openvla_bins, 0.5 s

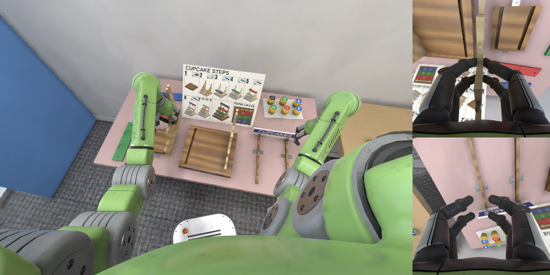R 427 18 780, 0 48 88, -92 -34 19, 26, tips 18 -21 146, 18 21 147, -18 21 147, -18 -21 147. L -161 -87 823, 14 33 93, -97 -13 19, 3, tips 19 7 146, 18 -11 146, -18 -11 146, -18 8 146. Base. Camera 894, 0 -48 -88

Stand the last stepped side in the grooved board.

128 128 128 128 128 128 53 128 128 128 128 128 128 128 128 128 128 128 128 181 150 160 123 139 126 0 128 128 128 128 128 128 128 128 128 128 128 128 128 128 128
